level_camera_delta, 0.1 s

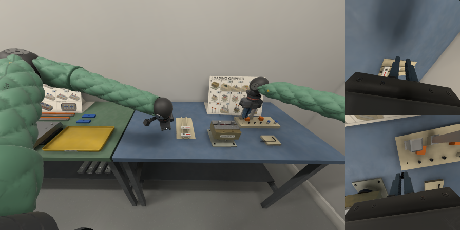R 475 446 612, 0 100 0, 100 0 4, 8. L -42 431 501, 0 87 50, -19 -49 85, 15. Base. Camera 545, 0 58 81, 100 0 0

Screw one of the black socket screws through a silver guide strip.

R464470480500490500492 L500500500500500500500 B500500500
